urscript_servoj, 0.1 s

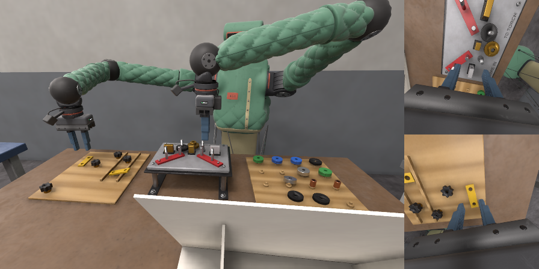R joints 116 66 -118 94 100 -86 12, 780 -545 66, 0 0 -100, 24 -97 0, 32. L joints 121 17 -114 94 -61 75 -15, 762 -76 155, 0 -1 -100, -99 -15 0, 49. Torso joints 533. Camera 1300 44 376, -90 -22 -38, -23 97 -1
servoj([2.0303, 1.1475, -2.0510, 1.6440, 1.7437, -1.4959, 0.2016]) # right
rq_move(181) # right
servoj([2.1136, 0.2959, -1.9883, 1.6400, -1.0604, 1.3107, -0.2546]) # left
rq_move(142) # left
set_torso([0.533])

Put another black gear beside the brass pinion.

servoj([2.0303, 1.1492, -2.0510, 1.6435, 1.7439, -1.4960, 0.1998]) # right
servoj([2.1211, 0.3883, -2.0141, 1.6828, -1.0817, 1.3162, -0.3048]) # left
